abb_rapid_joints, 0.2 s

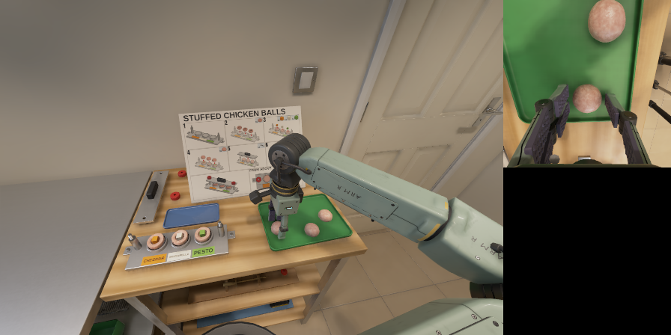R joints 92 102 -74 130 -70 94 -49, 542 -145 28, 0 0 -100, -100 1 0, 51. Torso joints 592. Base. Camera 242 -14 476, 79 -13 -60, -17 -99 0
MoveAbsJ [92.0,101.9,-73.8,129.7,-70.3,94.5,-49.5], vmax, fine, tool0;
g_MoveTo 50.8;
Set_torso [591.8];
Set_base [0.0,0.0,0.0];

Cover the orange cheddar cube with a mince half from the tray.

MoveAbsJ [92.0,101.7,-74.2,129.9,-70.8,94.2,-49.4], vmax, fine, tool0;
Set_base [-0.1,0.0,0.0];
